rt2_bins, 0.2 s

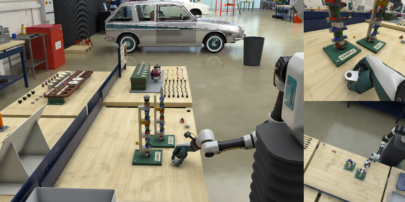R 463 -387 755, 47 25 -85, 47 -88 0, 23, tips 15 19 125, 15 71 126, 6 44 74, -10 40 66, -22 39 60. Base. Camera 475 1059 1587, 7 -94 -32, -100 -7 -1

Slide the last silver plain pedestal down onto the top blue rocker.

0 128 128 128 128 128 128 214 128 130 128 128 124 128 128 128 128 128 128 128 128 128 128 128 128 128
